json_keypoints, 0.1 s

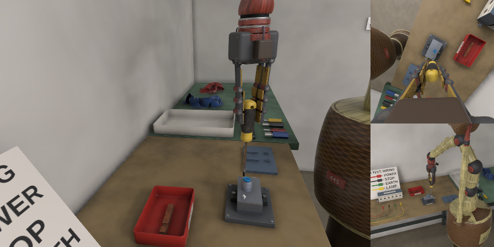R 488 -13 231, 0 0 -100, 100 4 0, 31. Camera 753 448 412, -22 -91 -36, -97 25 -4
{"arm": {"points": [487.9, -12.6, 351.5, 462.5, -14.0, 231.5, 513.4, -12.1, 231.5]}}

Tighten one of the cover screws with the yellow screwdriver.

{"arm": {"points": [487.7, -12.7, 345.8, 477.6, -15.8, 225.8, 497.9, -10.8, 225.7]}}
